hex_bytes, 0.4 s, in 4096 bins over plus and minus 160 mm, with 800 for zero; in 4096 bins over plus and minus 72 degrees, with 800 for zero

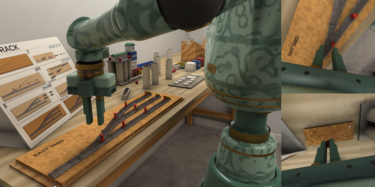R -199 248 1062, -1 100 1, 48 0 88, 9. L -125 250 550, 0 100 0, 97 0 -23, 21. Base. Camera 318, -1 31 95, 100 3 0

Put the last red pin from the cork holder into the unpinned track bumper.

4207686F77FF7FC58BFFF800800800800800800D03800800800
